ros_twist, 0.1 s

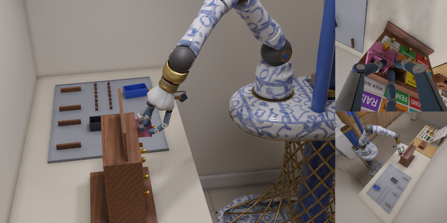R 561 304 1030, 44 -3 -90, 0 100 -3, 21, tips 0 -20 146, 15 9 146, -15 9 146. Base. Camera 634 1663 1871, -9 -86 -50, -99 12 -3

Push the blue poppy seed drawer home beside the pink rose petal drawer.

twist: {linear: {x: -0.063, y: -0.017, z: 0.049}, angular: {x: 0.01, y: -0.26, z: 0.00}}
gripper: {position: 0.023}
thumb: {thumb_x: 0.000, thumb_y: 0.000, thumb_z: 0.000}
index: {index_x: 0.000, index_y: 0.000, index_z: 0.000}
middle: {middle_x: -0.010, middle_y: 0.002, middle_z: 0.006}
cmd_vel: {linear: {x: 0.000, y: 0.000}, angular: {z: 0.00}}
